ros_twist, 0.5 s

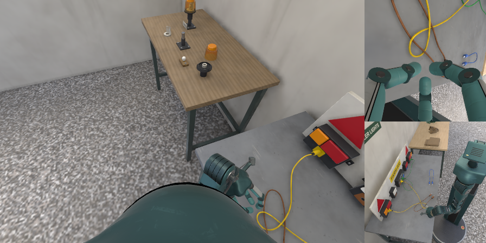R 211 -229 84, -46 -61 -64, -82 2 57, 15, tips 0 -16 153, 13 8 152, -14 8 153. Base. Camera 102 4 700, 58 3 -81, 5 -100 0

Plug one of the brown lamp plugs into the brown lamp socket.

twist: {linear: {x: -0.060, y: -0.058, z: -0.001}, angular: {x: -0.15, y: -0.05, z: -0.75}}
gripper: {position: 0.015}
thumb: {thumb_x: 0.000, thumb_y: 0.000, thumb_z: 0.000}
index: {index_x: 0.000, index_y: 0.000, index_z: 0.000}
middle: {middle_x: 0.000, middle_y: 0.000, middle_z: 0.000}
cmd_vel: {linear: {x: 0.000, y: 0.000}, angular: {z: 0.000}}
